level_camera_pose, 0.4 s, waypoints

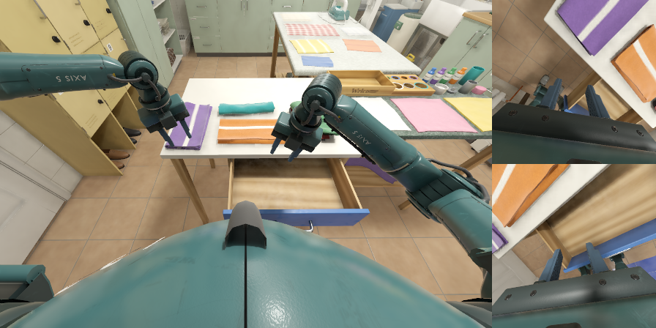R 107 393 351, -19 97 14, 91 23 -34, 46. L -202 379 401, 10 99 8, 86 -13 50, 46. Base. Head 0 52. Camera 1334, 0 78 62, 100 0 0
R527598338481597514591523466046 L449595350510599508586487550046 B500500500 E500500

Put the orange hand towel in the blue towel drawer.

R515596354489599507599511500046 L453599355510599507599490502046
